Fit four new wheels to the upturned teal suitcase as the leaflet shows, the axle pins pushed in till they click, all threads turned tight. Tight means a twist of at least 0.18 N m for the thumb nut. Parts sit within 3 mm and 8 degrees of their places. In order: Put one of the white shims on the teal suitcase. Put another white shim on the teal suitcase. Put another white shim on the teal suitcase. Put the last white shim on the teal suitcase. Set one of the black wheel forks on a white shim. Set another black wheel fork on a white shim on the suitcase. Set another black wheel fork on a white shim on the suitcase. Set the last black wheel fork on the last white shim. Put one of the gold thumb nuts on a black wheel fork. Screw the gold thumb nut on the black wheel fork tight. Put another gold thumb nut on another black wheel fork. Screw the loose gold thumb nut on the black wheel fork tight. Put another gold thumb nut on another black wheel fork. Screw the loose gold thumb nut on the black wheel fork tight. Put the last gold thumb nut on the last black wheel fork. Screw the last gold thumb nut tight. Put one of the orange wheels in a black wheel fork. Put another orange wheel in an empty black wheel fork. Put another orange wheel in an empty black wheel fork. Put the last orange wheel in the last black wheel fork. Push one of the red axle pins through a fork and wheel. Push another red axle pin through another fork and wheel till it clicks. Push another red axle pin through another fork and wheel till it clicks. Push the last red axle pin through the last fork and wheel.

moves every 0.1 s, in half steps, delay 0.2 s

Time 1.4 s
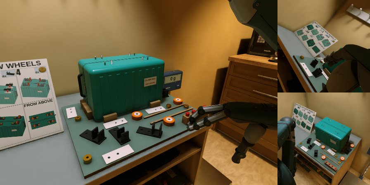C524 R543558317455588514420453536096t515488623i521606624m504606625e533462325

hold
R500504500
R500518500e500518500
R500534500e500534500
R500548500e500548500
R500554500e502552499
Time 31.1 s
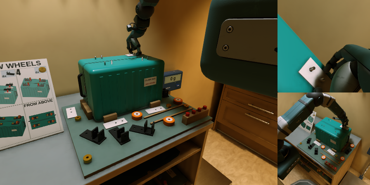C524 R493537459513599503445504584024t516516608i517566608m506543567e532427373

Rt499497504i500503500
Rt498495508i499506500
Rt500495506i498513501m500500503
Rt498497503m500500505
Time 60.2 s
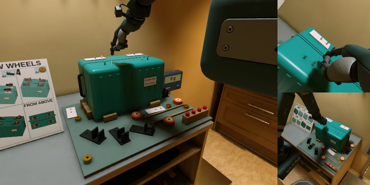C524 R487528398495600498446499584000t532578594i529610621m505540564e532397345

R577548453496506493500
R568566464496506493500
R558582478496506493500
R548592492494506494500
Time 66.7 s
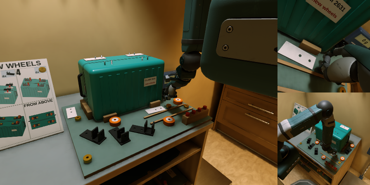C524 R539583407503599488481512597000t532578594i529609621m505540564e547439383

R498530501
R500524500
R501518497
R497514499
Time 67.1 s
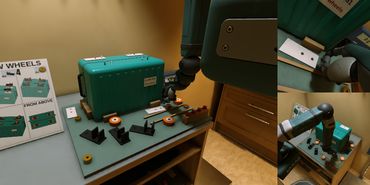C524 R538588407503599488481513597000t532578594i529609621m505540564e547445384

R485510492500496500500
R473504488500492500500
R467500484500490500500
R467498484500492500500
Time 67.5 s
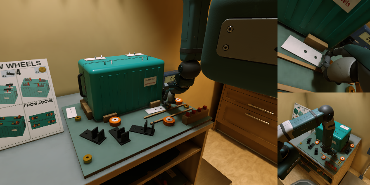C524 R537591406503599488479512597000t532578594i529610621m505540564e544447384

R477500489500494500500
hold
hold
hold
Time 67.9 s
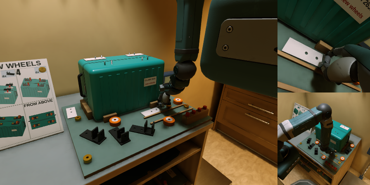C524 R531591404503599488474512596000t532578594i529610621m505540564e541447384

R506500494500502500500
R513500489
R516500484500504500500
R515498482
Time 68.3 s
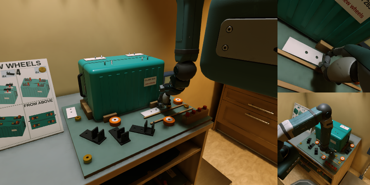C524 R533591402503599488474512596000t532578594i529610621m505540564e542447384

R503500484500500500500
R487500487500496500500
R475500487500492500500
R470500487500490500500
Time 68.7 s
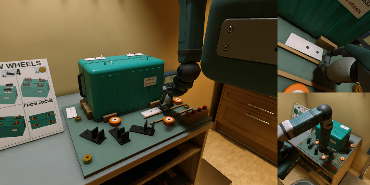C524 R533590399503599488474512596000t532578594i529610621m505540564e541447384

R468500486500490500500
R470500485500492500500
R480500490500494500500
hold
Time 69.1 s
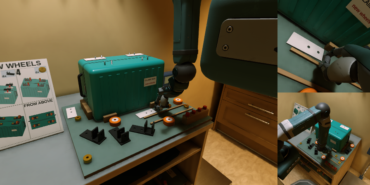C524 R527590396504599489468512594000t532578594i529610621m505540564e536447382

hold
hold
R497500510
R495500516
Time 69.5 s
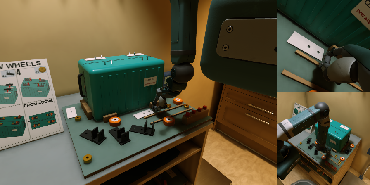C524 R526590396504599489467512594000t532578594i529610621m505540564e535447382

R493500522
R490500520
R484500508500496500500
R478500491500494500500
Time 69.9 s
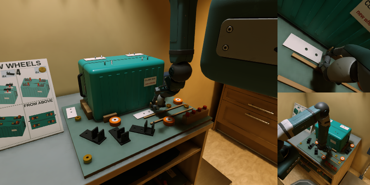C524 R525591400504599488467512594000t532578594i529610621m505540564e535447382

R470500481500492500500
R467500477500490500500
R464500476500488500500
R464500474500488500500
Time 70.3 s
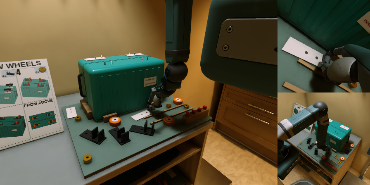C524 R519591397505599489462512591000t532578594i529610621m505540564e530447380

R464500474500488500500
R464500476500488500500
R476500485
hold
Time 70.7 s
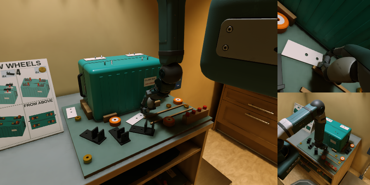C524 R512591392506599489453512588000t532578594i529610621m505540564e524447377

hold
hold
R501488502
R503476501
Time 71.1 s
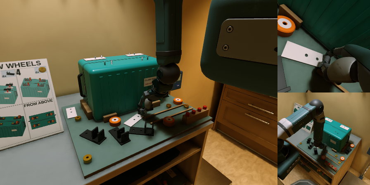C524 R511591391506599489453512587000t532578594i529610621m505540564e523447376

R504464501
R503460501
R501472502
R500488500
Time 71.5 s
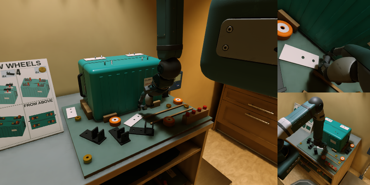C524 R511584391506599489453512587000t532578594i529610621m505540564e524440375

hold
R500500500
hold
Rt500494508i498500500m500500501
Rt497470526i494499502m501501503
Rt491441531i491497502m501502507
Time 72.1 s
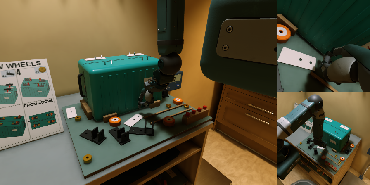C524 R511582391506599489453512587000t532578594i529610621m505540564e524439375

Rt486430522i491496502m501501506
Rt485437506i492496501m500503507
Rt490461497
Rt495480496m500502503
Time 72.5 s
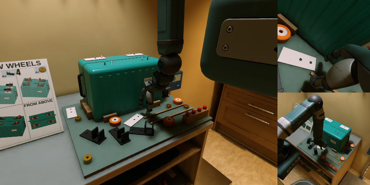C524 R511582391506599489453512587043t522517627i519607623m506541570e524439375

hold
hold
hold
hold
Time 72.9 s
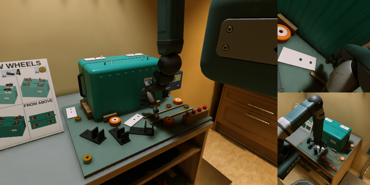C524 R511582391506599489453512587072t515488623i515605624m506544574e524439375

R486502496508486497500t500504502i500492502
R474506492515472495500t500512501i500483498
R467506490517466494500i500484497
R466504488517468494500t500512501i500488491
R466504488519468494500i500494492
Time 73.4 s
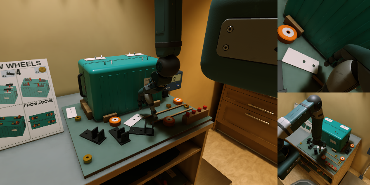C524 R507583390510600499440507580055t515496625i515589623m506544574e521441373

R465506489519468494500t500504497i500496492
R458506500517470494500t500506493i500496493
R456506508515474495500t500509486i500496494
R471504508509484497500t501511491i500497500
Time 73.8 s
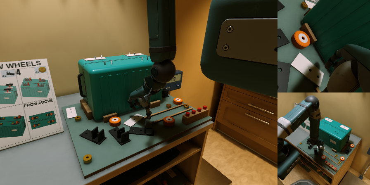C524 R500584390513598515423500564042t515505623i515582613m506544574e515444370

Rt501512500i502489497m500500498
Rt500500499i500500499m500500501
Rt500500497i500501500m500500501
R500504500t499497492i499506500
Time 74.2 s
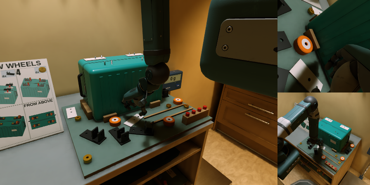C524 R496585391513597520419499559026t516517616i516573609m506544573e513445369

R500520500502498499500
R500536500
R500540500
R500534500
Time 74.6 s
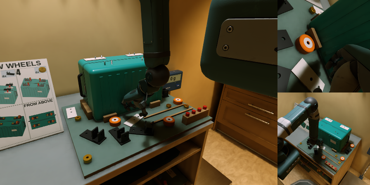C524 R496589391513597521418499558032t515515609i516579609m506544575e512449370

R500526500
R500520500
R499512498
hold
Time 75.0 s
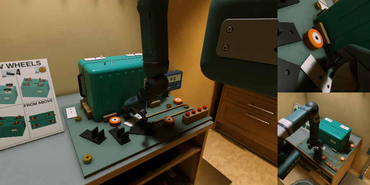C524 R496595391513597520418499558032t515514608i516579609m506544575e512455371

R500502500
Rt501500500
Rt502504498i501495498
Rt502505498
hold
Rt500505499i500495500
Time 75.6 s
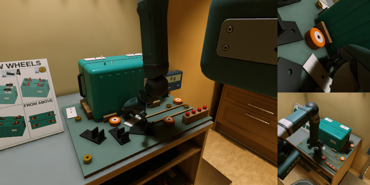C524 R496595391513597520418499558027t516517607i516576608m506544575e512456371

Rt500504500i500495500
hold
Rt500501500i500501500
Rt500499500i500498500m500500499
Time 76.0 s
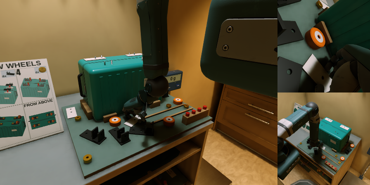C524 R496595391513597521418499558022t516521606i517572608m506544574e512456371

Rt500500499i500497499m500500497
Rt500501499i500496499
Rm500500497
Rm500500497
Rm500500497
Rm500500497
hold
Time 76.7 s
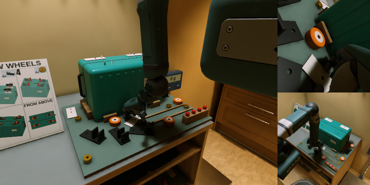C524 R496595391513597521418499558022t517521606i517571608m506544569e512456371

hold
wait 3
R500492500
R500484500
R500480500
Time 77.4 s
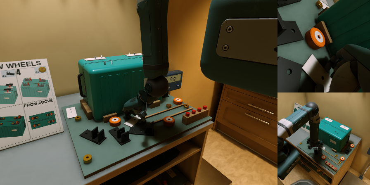C524 R496595391513597521418499558022t517521606i517571608m506544568e512455371

R500476500
R502464499
R503448497498502501500
R507430496496506501500
